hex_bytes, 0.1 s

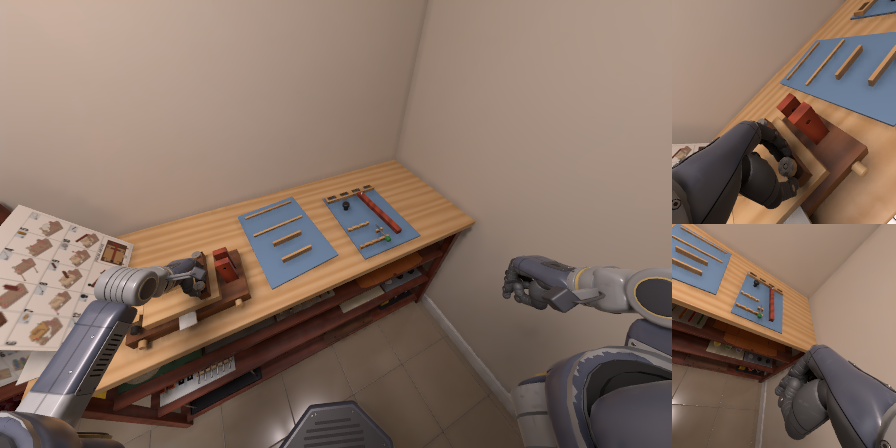R 365 442 224, 0 100 -1, -9 1 100, 0, tips 21 44 80, 17 48 124, 6 44 75, -10 40 66, -22 38 59. L -395 585 323, 1 100 0, 23 0 -97, 30, tips 15 -25 124, 24 -70 125, 6 -69 125, -10 -41 62, -21 -39 57. Base. Camera 703, 0 72 70, 100 0 0

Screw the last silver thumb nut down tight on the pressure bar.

800800800800800800FFF8008008008008008008008008008008008008008008008077FC7FA7FE8096C2BC47FF7D780080183B8018008348008008008208017F3815800800800
